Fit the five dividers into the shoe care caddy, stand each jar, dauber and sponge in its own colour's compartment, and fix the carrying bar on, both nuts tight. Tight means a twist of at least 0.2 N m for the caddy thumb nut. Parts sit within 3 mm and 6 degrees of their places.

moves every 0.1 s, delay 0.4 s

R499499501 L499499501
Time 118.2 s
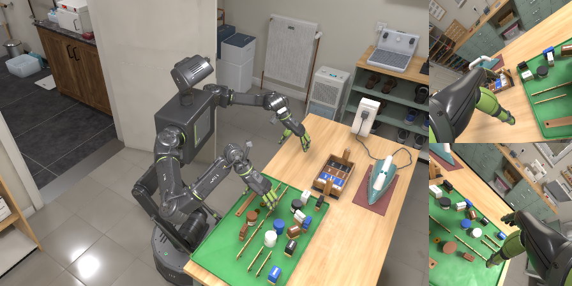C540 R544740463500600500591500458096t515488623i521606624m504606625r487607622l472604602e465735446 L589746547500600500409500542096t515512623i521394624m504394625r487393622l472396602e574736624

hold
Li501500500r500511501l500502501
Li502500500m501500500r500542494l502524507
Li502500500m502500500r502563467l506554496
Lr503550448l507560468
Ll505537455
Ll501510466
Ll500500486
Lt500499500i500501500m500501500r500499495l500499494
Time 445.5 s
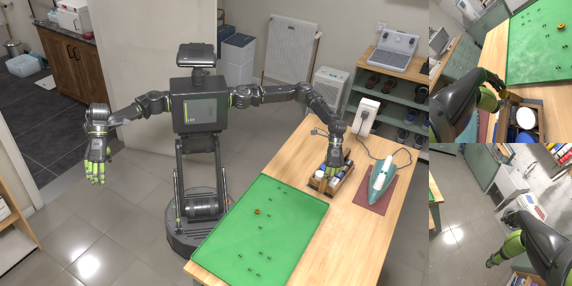C540 R398722479500600500497500400096t515488623i521606624m504606625r487607622l472604602e368725550 L631778534498600499513501599021t515472625i524436627m506436626r490460566l479460560e613724630

L500498501500532499500i498514496r500500497l501500497
L499498501499542499500r500500497
L499499501499546499500t501481493i497516495l500500498
L498499501499536500500t500482494i497515495m499507498r500500497l500500498
L498499502500518500500t499481493i497517494m499507497l500500498
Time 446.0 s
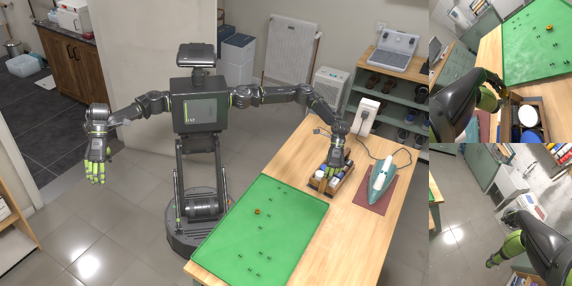C540 R398722479500600500497500400096t515488623i521606624m504606625r487607622l472604602e368725550 L632778535498600500531501595017t515469624i525436626m506438624r490460563l479460557e613725627

Lt499478492r500499497l500499498
Lt498477491i497518494l500499498
Lt498478492i497517494m501507497
L499499501500511499500t499479492r499499499l500499499
L499500501500532499500l500499499
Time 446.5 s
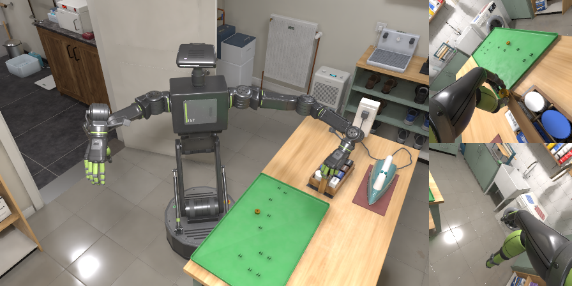C540 R398722479500600500497500400096t515488623i521606624m504606625r487607622l472604602e368725550 L632778534498600499579502562016t518469624i525436626m505439624r490460559l479460554e613730609

L499500501500534500500t498480493i496516495m500507497r500499499
L498500501500518500500
Lt494481493m500505498r500499499
hold
Lt493481493
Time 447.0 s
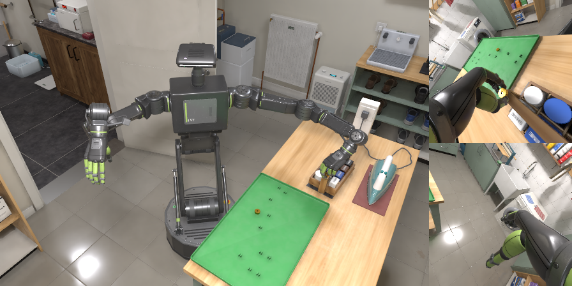C540 R397722479500600500496500400096t515488623i521606624m504606625r487607622l472604602e368725550 L632778534498600499593502537015t519468624i525437626m506439624r490458557l478458551e611731600

Lt496490497i499508498m501502499
Lt501500500i501500500m500501500
L499499502500496500500t500502500i500498500m500498500
L500499502500489500500t500504500i500496500m500496500
L500499502501476500500t498506500i500492499m500493500r500501502l500501501e509497533
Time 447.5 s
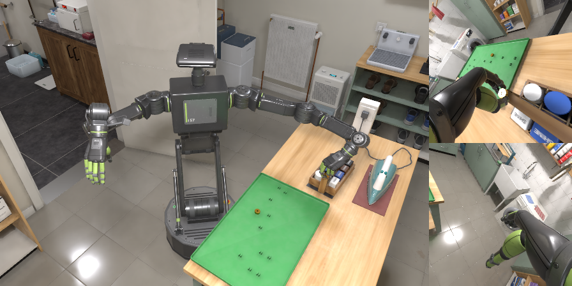C540 R398722479500600500497500400096t515488623i521606624m504606625r487607622l472604602e368725550 L632778534498600499596502528016t519469624i524436626m505439624r490457556l478458551e609731593

L500498502501462500500t497506500i499494499m501492500r500503503l500501503
L499497502500454500500t496503500i499498499m501495501r500502506l500501503
L498497502500451500500r500501504l501501505
L498497501499452501500r500500503l500500503
L498498500499456501500i500501500r500500502l500500503
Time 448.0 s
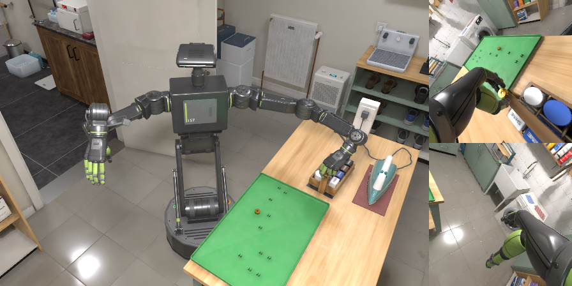C540 R398722479500600500497500400096t515488623i521606624m504606625r487607622l472604602e368725550 L632778534499600501580501559030t519476624i524429626m505432624r490459558l478459552e612730607

L498498500499459501500r500500502
L498498500500461500500t499500500r500500502
L498497500500463500500r500500502l501500501
L498498501499464501500r500500502
L498499501500463501500
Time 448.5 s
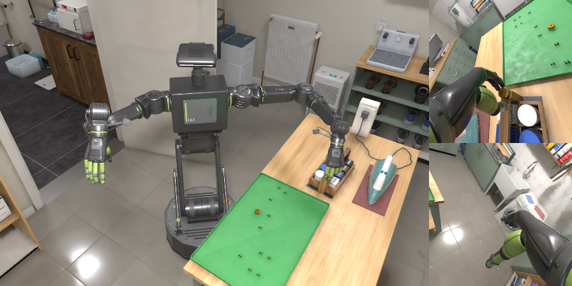C540 R398722479500600500497500400096t515488623i521606624m504606625r487607622l472604602e368725550 L631779535498600500507500600032t516477624i524430625m506430625r490460563l478460558e613724630

L499499501500462500500l500501501
L499499500500459500500
L499499500501454501500
L500499500501451501500
L499499500501451501500e501515458
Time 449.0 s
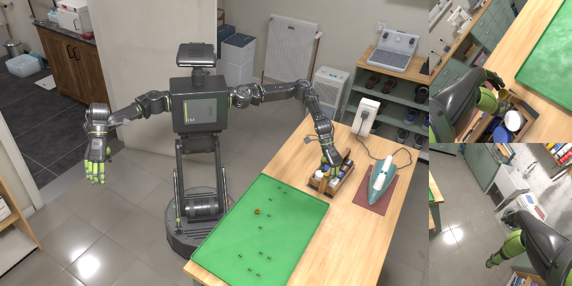C540 R398722479500600500497500400096t515488623i521606624m504606625r487607622l472604602e368725550 L631778535498600500447499585031t515477624i524430625m506430625r490460565l479460559e612722633

L499500500501451501500
L499499500502452501500
L498500501502458501500e494508459
L498500501502465501500
L499499501501468501500
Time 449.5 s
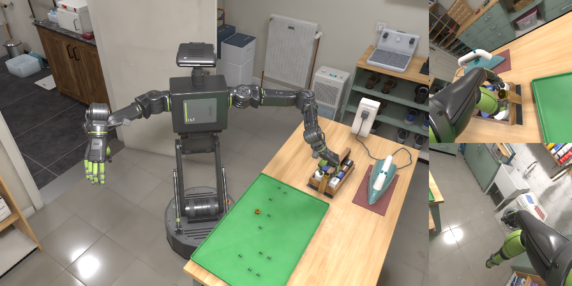C540 R398722479500600500497500400096t515488623i521606624m504606625r487607622l472604602e368725550 L631778534498600498400498503031t515477624i524430625m506430625r490460566l478461559e613730614

L499499501501477501500e494498479
hold
L499499501
L499500502500500500500
L499499501
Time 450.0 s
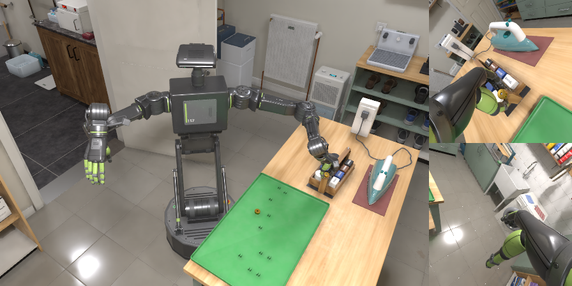C540 R397722479500600500497500400096t515488623i521606624m504606625r487607622l472604602e368725550 L631778534498600499418498443031t515477624i524430625m506430625r490460566l478461559e610732597

hold
L499499501
L499498502m500501500
L499498503t500490500i500509500m500505500
hold
L500499502500501500500t500496500i500505500m500505500
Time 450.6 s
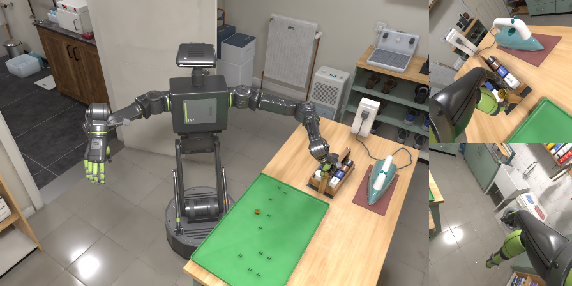C540 R397722479500600500497500400096t515488623i521606624m504606625r487607622l472604602e368725550 L631778534498600499419498441031t515477624i524430625m506430625r490460566l478461559e610732596

L500499501500504500500t500502500i500499500m500505500
L500499501500519499500t500498499i499503499m500500499
L500499501499539499500t501493498i499505499m500501499r500499499l501500499
L499498502499551499500r500500497l501500497
L499498503499554499500m500502499
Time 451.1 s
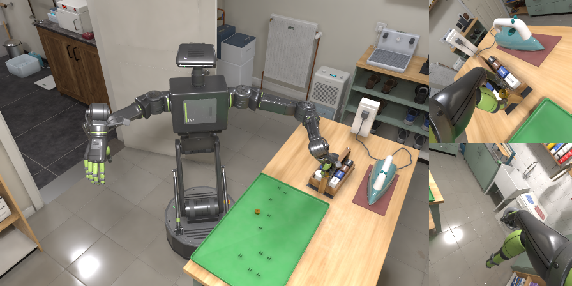C540 R397722479500600500497500400096t515488623i521606624m504606625r487607622l472604602e368725550 L631778535498600500418498442021t515472625i524435626m506436625r490460566l478461559e610732597

L500498502498554499500t498493499i500505499r500500497l500500497
L500498501498555500500t498494499i499507498m500501500r500500497l500500498
L500497501499552500500t497494499r500500497l500500498
L499497500499546499500r500500497l500499498
L498498500498543500500e498497518
